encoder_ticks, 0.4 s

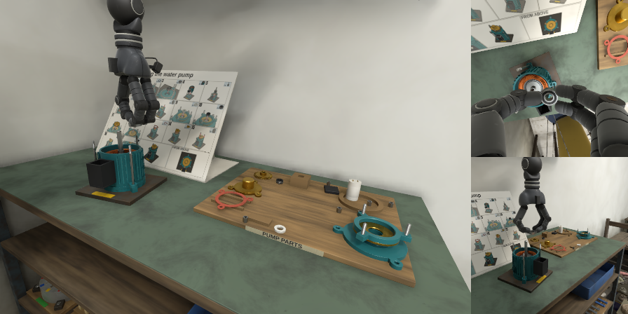R joints 93 32 -110 111 -72 -4 -73, 676 -115 189, -1 0 -100, -49 -87 1, 20, tips 0 -24 159, 15 18 160, -15 20 160. Torso joints 890. Base. Camera 142 -498 303, 93 20 -30, 22 -97 4
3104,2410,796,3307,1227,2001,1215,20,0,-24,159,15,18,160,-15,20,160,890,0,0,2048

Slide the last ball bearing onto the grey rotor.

3099,2354,797,3290,1235,1998,1258,5,0,-17,156,15,12,157,-15,13,157,886,0,0,2048
